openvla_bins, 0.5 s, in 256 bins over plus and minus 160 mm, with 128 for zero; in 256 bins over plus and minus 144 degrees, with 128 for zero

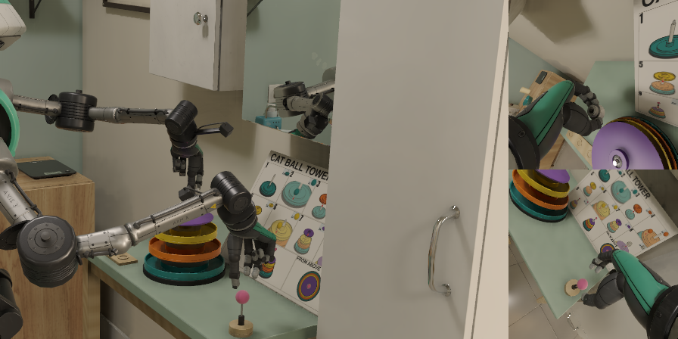R -21 208 1575, -6 97 23, 43 -19 88, 53, tips 15 13 124, 24 81 125, 6 81 125, -10 40 66, -21 39 60. L -149 47 1962, -4 97 25, -7 24 -97, 26, tips 15 -25 124, 24 -66 125, 6 -67 125, -10 -43 56, -22 -41 51. Base. Camera 696, 5 -97 -24

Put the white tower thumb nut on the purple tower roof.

128 128 128 128 128 128 140 128 128 128 128 128 128 128 128 128 128 128 128 128 128 128 121 129 69 129 117 126 31 128 128 128 128 128 128 128 128 128 128 128 128 128 128 128 128 128 128
